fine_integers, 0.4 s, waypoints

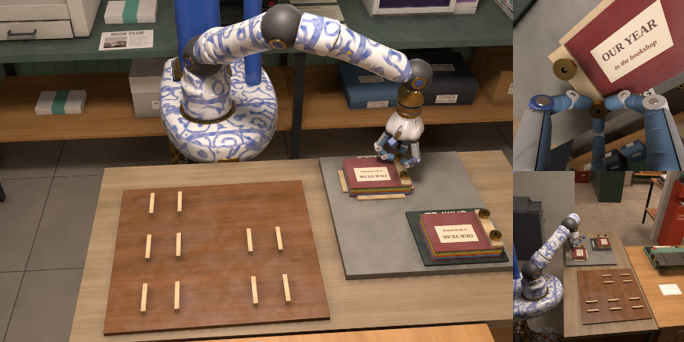R 365 464 60, 1 0 -100, -94 -34 -1, 19, tips 0 -18 131, 15 8 131, -15 9 131. Base. Camera 1400 -70 995, -74 12 -66, 16 99 0
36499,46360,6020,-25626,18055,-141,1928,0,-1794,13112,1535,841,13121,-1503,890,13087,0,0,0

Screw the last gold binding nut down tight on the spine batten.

36491,46409,6163,-15151,27422,-80,364,0,-1070,12711,438,295,12402,-558,264,12468,-7,-6,0
